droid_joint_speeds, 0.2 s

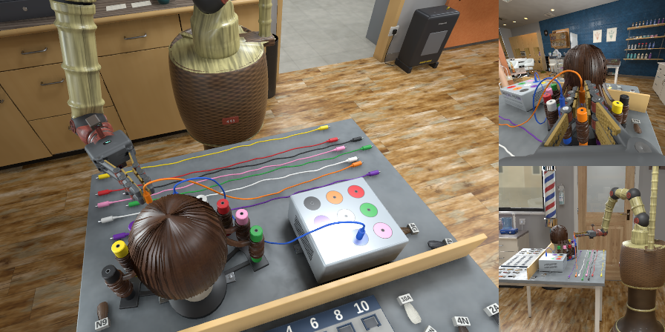R joints 49 29 48 84 101 84 18, 611 -257 193, 88 47 -5, 47 -88 1, 12. Torso joints 231. Base. Camera 1037 -115 674, -66 14 -74, 23 97 -2

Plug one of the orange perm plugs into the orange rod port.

[-0.05, 0.04, 0.02, -0.02, 0.07, 0.00, -0.05, 1.00, 0.000, 0.000, 0.000, 0.00]
